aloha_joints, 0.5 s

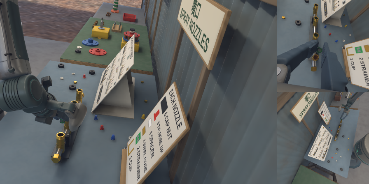R joints 70 65 79 38 72 22, 352 -451 979, 40 60 -69, 88 -47 10, 15. Torso joints 373. Base. Camera 349 -1113 1460, 29 83 -48, 96 -24 16
[1.216, 1.136, 1.380, 0.664, 1.250, 0.383, 0.17, 0.373, 0.000, 0.000, 0.000]

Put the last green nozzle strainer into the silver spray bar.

[1.230, 1.182, 1.324, 0.660, 1.263, 0.380, 0.11, 0.373, 0.000, 0.000, 0.000]
